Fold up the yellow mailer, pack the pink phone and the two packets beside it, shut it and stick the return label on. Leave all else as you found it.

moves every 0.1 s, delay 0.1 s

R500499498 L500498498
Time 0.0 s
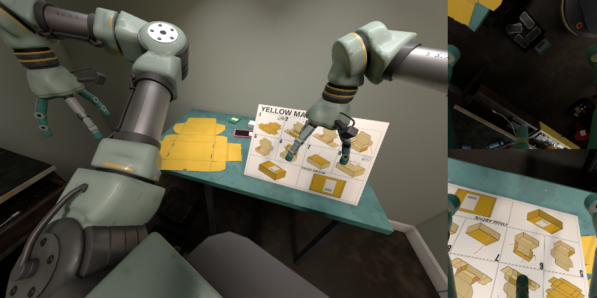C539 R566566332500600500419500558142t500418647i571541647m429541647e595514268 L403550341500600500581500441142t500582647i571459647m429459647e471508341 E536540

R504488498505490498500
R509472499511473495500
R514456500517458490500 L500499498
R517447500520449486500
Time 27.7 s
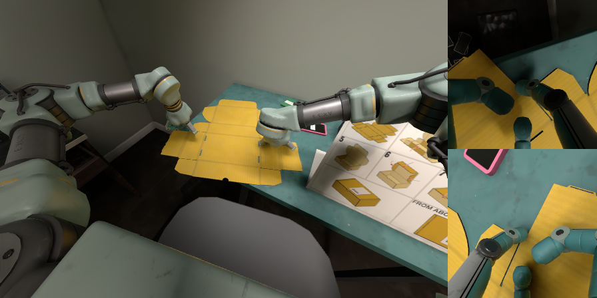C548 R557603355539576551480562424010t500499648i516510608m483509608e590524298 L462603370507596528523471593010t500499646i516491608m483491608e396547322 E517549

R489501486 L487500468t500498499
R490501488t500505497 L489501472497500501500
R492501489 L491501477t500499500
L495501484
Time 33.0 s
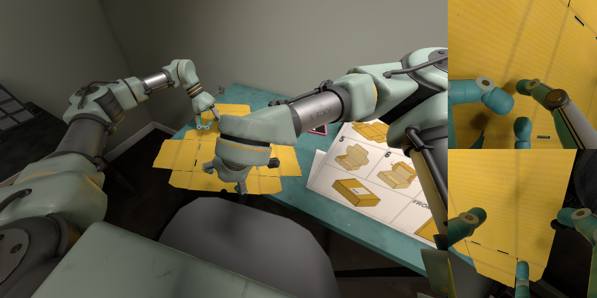C548 R504590307493593537447528420089t500447646i545526647m455526647e574524303 L497600369551580468562440450009t500500646i516491608m483491608e420553335 E517549

R496536507
R502525521 Lt500500501
R503514529
R503504524
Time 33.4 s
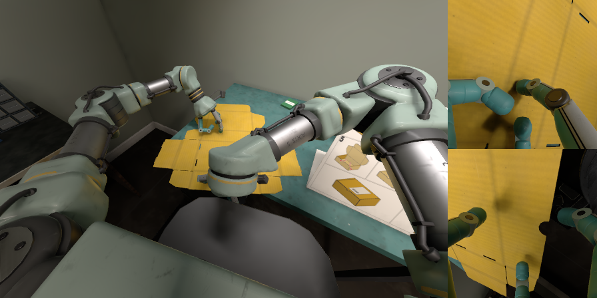C548 R501601308492591540446530422089t500447646i545527647m454526647e570531306 L498602369553578467559438448009t500500646i516491608m483491608e421555335 E517549

R502500514
Ri500498500 Lt500500501
hold
Ri498495500
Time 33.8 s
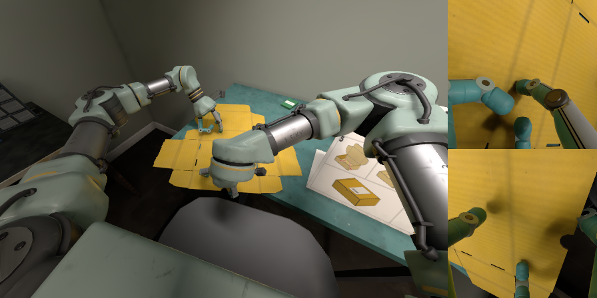C548 R502602313492591540445529422092t500447646i548530647m454527647e573532306 L498602369553578467559438448009t500500646i516491608m483491608e421555336 E517549

Ri497494500
R501494501 Lt500500501
R501487501i496493500
R501476503i496493500
R501466505i496493500
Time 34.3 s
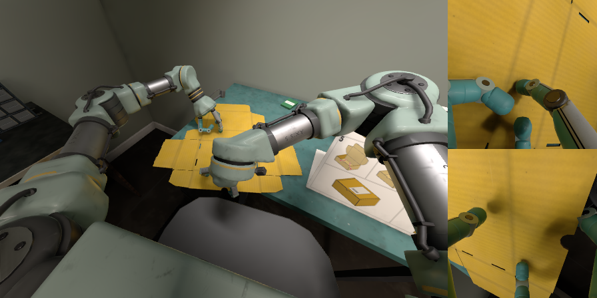C548 R502601314492591540445529422092t500447646i548529646m454526647e573532306 L498602369553578467559438448009t500500647i516491608m483491608e421555336 E517549

R501457509i495493500
R502449514
R502443519500500500500i495493501
R502440524i495493501 Lt500501501
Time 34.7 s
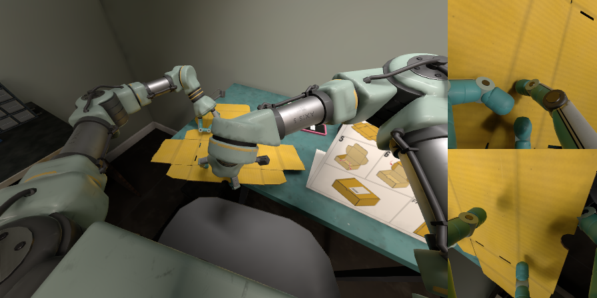C548 R502590316492591540445530422091t500447646i547527646m454526647e574524304 L498602369553578467559438448010t500499647i516491608m483491608e421555336 E517549

R502440530i494493501
R503442535
R503445540
R504449544i496498500 Lt500501501
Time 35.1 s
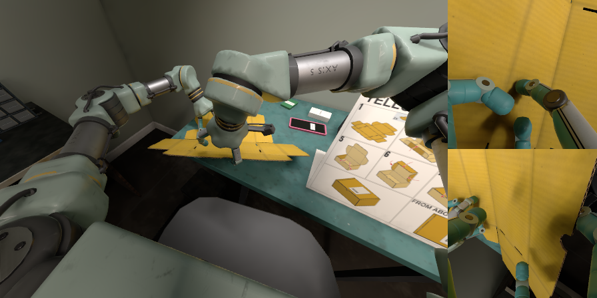C548 R502572324493592540445529422089t500447646i545524647m454526647e577514300 L498602369553578467559438448009t500500647i516491608m483491608e421555336 E517549

R504455548i497499500
R505460552i498500500
R505466556
R505472559i499500500
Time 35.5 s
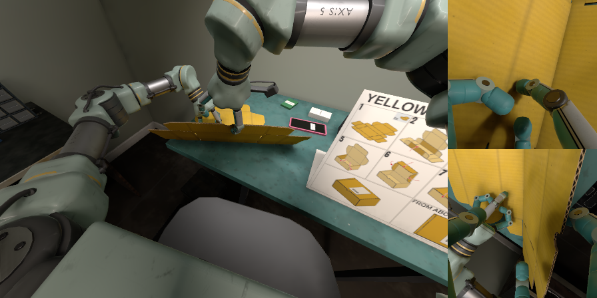C548 R503558339492592539445529422088t500447646i544524647m454526647e576507297 L498602369553578467559438448009t500500647i516491608m483491608e421555335 E517549

R505479561
R506486561i500500499
R506493558
R505498552
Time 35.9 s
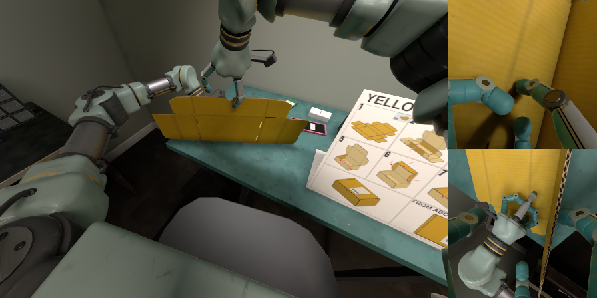C548 R505550358492592539445529421089t500447646i544526647m454526647e569507298 L498602369553578467559438448009t500500647i516491608m483491608e421555335 E517549

R505501543i500499500
R504502534
hold
R501500503
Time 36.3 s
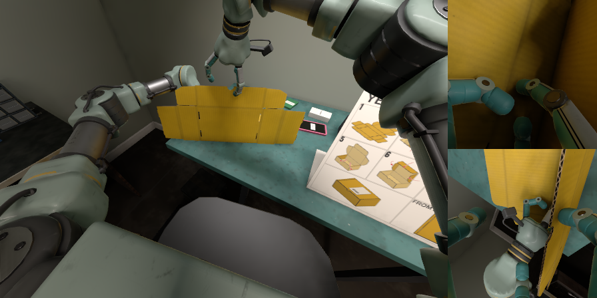C548 R506550373492592539445529421090t500447646i545527646m454526647e560510300 L498602369553578467559438448009t500500647i516491608m483491608e421555335 E517549

R500497483
R499496465
R498497451i500499500
R497501442
